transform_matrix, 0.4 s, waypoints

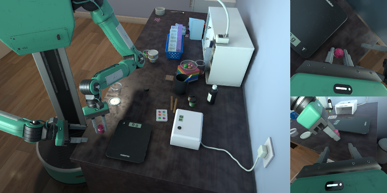R 444 68 39, 9 92 -39, 99 -10 0, 65. L 446 147 37, 44 0 -90, 0 -100 0, 30. Camera 1143 90 857, -68 28 -68, 38 93 0
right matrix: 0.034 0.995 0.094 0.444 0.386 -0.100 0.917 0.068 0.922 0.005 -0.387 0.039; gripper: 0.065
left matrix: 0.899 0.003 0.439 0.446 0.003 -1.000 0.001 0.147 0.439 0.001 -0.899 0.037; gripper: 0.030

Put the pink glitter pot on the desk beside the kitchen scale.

right matrix: 0.035 0.995 0.092 0.443 0.383 -0.098 0.918 0.068 0.923 0.003 -0.385 0.037
left matrix: 0.899 0.004 0.439 0.446 0.004 -1.000 0.000 0.147 0.439 0.002 -0.899 0.029; gripper: 0.020
